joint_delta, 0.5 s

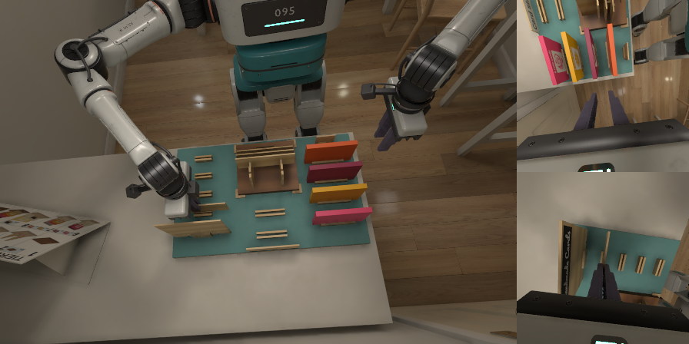R joints 108 48 -115 86 -77 79 -52, 520 -308 112, 0 0 -100, -100 6 0, 3. L joints 132 37 -126 101 -59 78 -43, 449 200 215, 0 0 -100, -100 6 0, 28. Torso joints 376. Base. Camera 761 -97 888, -38 -3 -93, 12 99 -8

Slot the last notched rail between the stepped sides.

R606455535542575596584497 L500500500500500501500500 B500500500
